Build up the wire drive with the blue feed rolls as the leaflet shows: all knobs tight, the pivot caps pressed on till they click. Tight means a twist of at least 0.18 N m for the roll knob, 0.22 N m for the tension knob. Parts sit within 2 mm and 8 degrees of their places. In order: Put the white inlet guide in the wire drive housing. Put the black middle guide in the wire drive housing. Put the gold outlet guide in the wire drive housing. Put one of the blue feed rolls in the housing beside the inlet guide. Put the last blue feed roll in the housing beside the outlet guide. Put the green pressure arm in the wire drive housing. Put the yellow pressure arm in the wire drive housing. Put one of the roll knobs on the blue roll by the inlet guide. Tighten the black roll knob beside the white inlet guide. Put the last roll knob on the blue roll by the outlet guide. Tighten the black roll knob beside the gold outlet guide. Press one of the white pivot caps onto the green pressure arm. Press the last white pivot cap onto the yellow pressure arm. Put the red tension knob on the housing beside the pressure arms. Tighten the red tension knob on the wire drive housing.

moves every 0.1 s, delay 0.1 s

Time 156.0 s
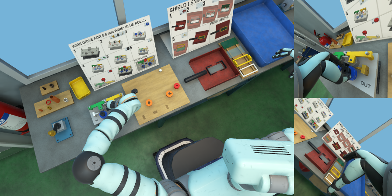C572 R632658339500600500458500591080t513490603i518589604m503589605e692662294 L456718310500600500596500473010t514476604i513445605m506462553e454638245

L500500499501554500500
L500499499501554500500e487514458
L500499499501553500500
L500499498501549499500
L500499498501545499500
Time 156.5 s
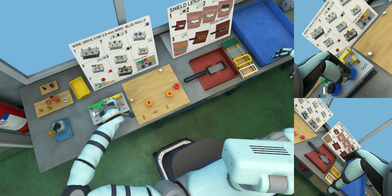C572 R632658339500600500458500591080t513490603i518589604m503589605e692662294 L456718310500600499530499405010t513476604i513445605m506462553e445647222

L500499499501543500500
L499499499501543500500e493522501
L499499499500545499500
L500499499500549499500
L500499499501552499500t500486496
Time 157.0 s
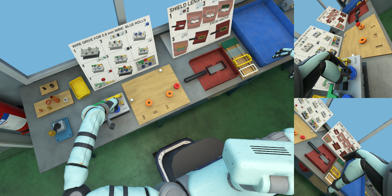C572 R632658339500600500458500591080t513490603i518589604m503589605e692662294 L456718310499600499449499414009t514475604i513444605m506462553e442655220

L501499500501552499500e500525535
L501499499500546499500t500490497i502512497e502527534
L500499499500529499500t500497499i500503499e502522524
L500499499500511500500t500500499i500499500
Lt500501500i500498500e500508504
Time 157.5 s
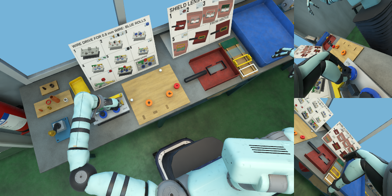C572 R631658339500600500458500591080t513490603i518589604m503589605e692662294 L456718310501600501404501471011t514476604i512444605m506462553e442666234

L501499498500493500500t499502500i500498500
L500499499500474500500t500502500i500498500
L500498499499458500500i500498500
L500498498500450500500t500502500m500500501
L500498498500447500500m500501504
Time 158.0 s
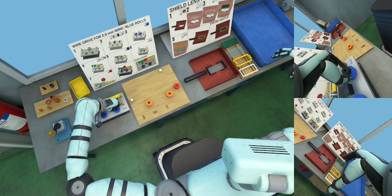C572 R631658339500600500458500591080t513490603i518589604m503589605e692662294 L456718310500600499426499433015t514479604i512441605m506462553e441666227

L500498498500448500500m500501506
L501498499501450500500t499501500m500501506
L502499500501451500500m500500505
L502498500501451500500m500500502
L500497500501448501500m500500502e502492517
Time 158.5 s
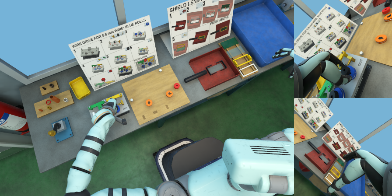C572 R632658339500600500458500591080t513490603i518589604m503589605e692662294 L456718310501600498512498401016t513481604i512440605m506463560e441658217

L500498499501446501500
L500498500500446501500
L500498500500445501500t500501501
L500498500499445501500m500500501e515486549
L500498499499446502500
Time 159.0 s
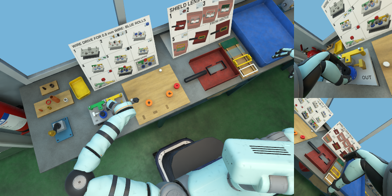C572 R631658339501600500458500591080t513490603i518589604m503589605e692662294 L456718310502600500591498458017t513481604i512440605m506464562e444655232

L500497499499453502500
L502498499498463501500e529469537
L502499498498468501500e545450539
L499496498500472501500t500495500i500503500e550452535
L497494500501483502500t500493500i500505500e533473520
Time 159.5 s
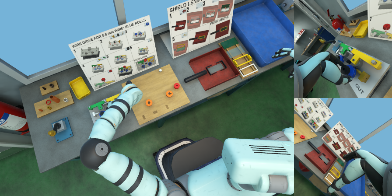C572 R631658339501600500458500591080t513490603i518589604m503589605e692662294 L457719310501600499595499532017t513482605i512440605m506464562e458640254

L498495500500494501500i500505500
Lt500494500i500501500
Lt500498499i500503499
Lt501492497i501508498m500500499
Lt502485495i502514496m500500497
